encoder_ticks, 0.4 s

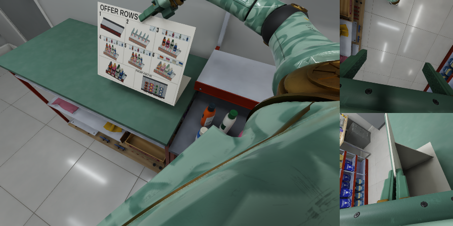R joints 69 63 -57 78 -84 61 -24, 608 -367 1184, 61 58 -54, 32 -81 -50, 3. L joints 168 67 -131 109 -113 142 -173, 325 379 1350, 1 1 -100, -43 90 0, 110. Torso joints 432. Base. Head -41 56. Camera 91 -46 1456, 42 -36 -83, -66 -75 0
2837,2770,1400,2931,1097,2745,1778,3,3957,2809,554,3283,765,3664,84,110,432,0,0,2048,1580,2691

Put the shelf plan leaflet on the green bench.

2753,2761,1401,2951,1121,2663,1764,0,3957,2809,554,3284,764,3664,84,110,432,0,0,2048,1581,2691
